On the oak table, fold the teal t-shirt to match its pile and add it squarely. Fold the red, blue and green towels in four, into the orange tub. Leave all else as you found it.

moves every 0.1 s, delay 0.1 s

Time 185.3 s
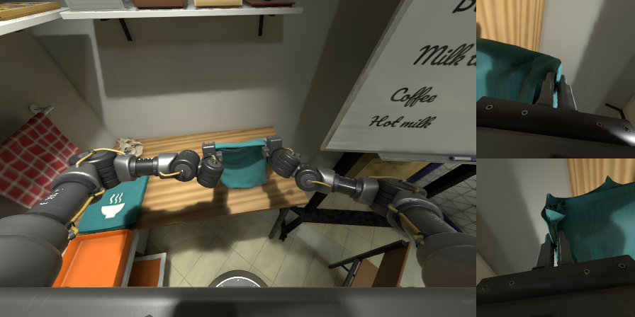C548 R531623387485537592506593463007e609602304 L469623378485538591494407537008e402588321 E500549

hold
hold
hold
hold
hold
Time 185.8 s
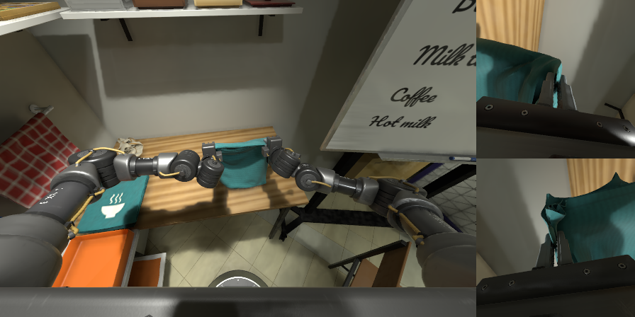C548 R531623387485537592506593463007e609602304 L469623378485537592494407537008e402588321 E500549

hold
hold
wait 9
R500490500501500500500 L500491500
R500480500 L500481500501500500500
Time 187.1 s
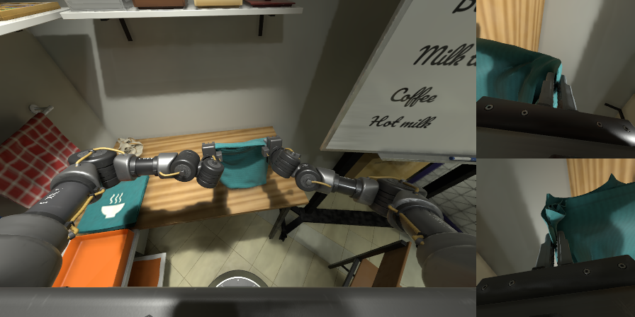C548 R531623387485537592506593463007e609602304 L469623378485537592494407537008e402588321 E500549

R500472500502500500500 L500472499502500500500
R500469499502500500500 L500468499
R500467499502500500500 L500468499502500501500
R500468501502500501500 L500469500503500501500
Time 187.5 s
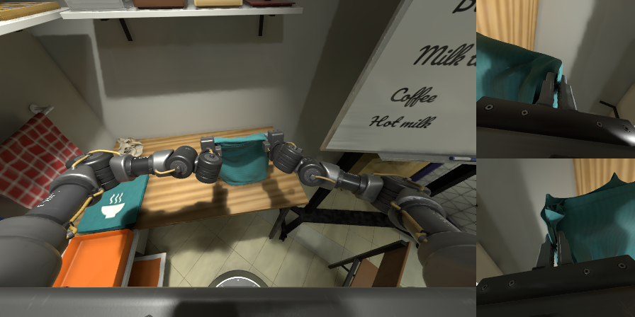C548 R531614387485536592506593465007e610600305 L469614378486536592494407536008e401590319 E500549

R500472505502500501500 L500471504503500500500
R499475509502500501500 L499474509503500500500
R498477514502500500500 L497477515
R496478518502500500500 L496478519503499500500
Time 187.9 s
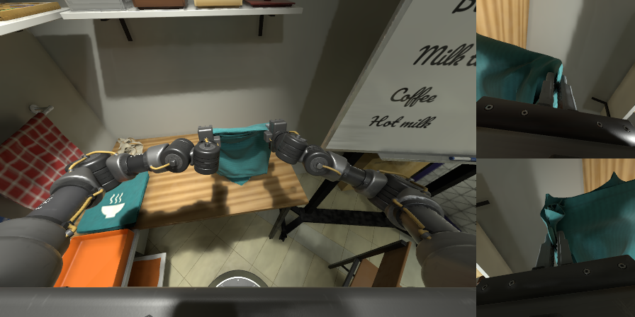C548 R530602389485533593505594467007e608600306 L469602379486533593495406533008e401590319 E500549

R497482518502500500500 L497483518
R497486515502500500500 L498487515502500500500
R499492509 L499492508
hold
